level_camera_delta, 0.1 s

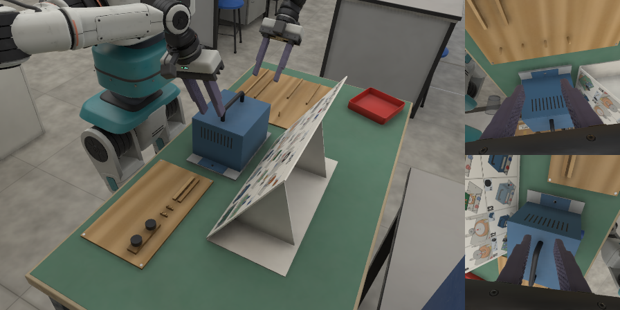R -24 507 761, 31 93 18, -87 20 45, 38. L 135 558 1045, -30 76 -57, 88 0 -47, 60. Base. Camera 686, 3 65 76, 100 -5 0

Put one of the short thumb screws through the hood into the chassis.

R470512443494501509500 L500500500 B500500500
